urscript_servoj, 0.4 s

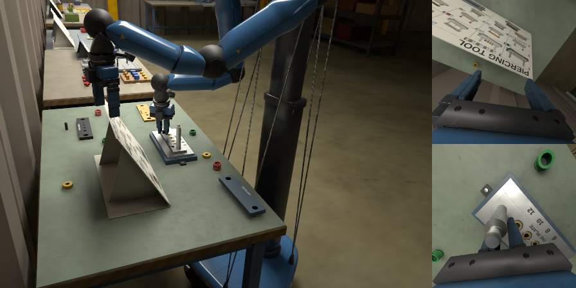R joints 15 -19 111 -7 -96 -57, 287 -299 56, -10 -10 -99, -67 75 0, 21. L joints -21 49 67 0 -115 21, 639 -3 326, 0 0 -100, 0 100 0, 94. Torso joints 845. Base. Camera 986 918 691, -57 -69 -44, -79 61 5
servoj([0.2621, -0.3250, 1.9290, -0.1219, -1.6798, -1.0002]) # right
rq_move(199) # right
servoj([-0.3735, 0.8497, 1.1615, -0.0001, -2.0108, 0.3735]) # left
rq_move(0) # left
set_torso([0.845])
set_base([0.000, 0.000, 0.0000])

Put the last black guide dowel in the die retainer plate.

servoj([0.2664, -0.3230, 1.9718, -0.1188, -1.7237, -1.0142]) # right
rq_move(200) # right
set_base([0.000, 0.000, 0.0004])
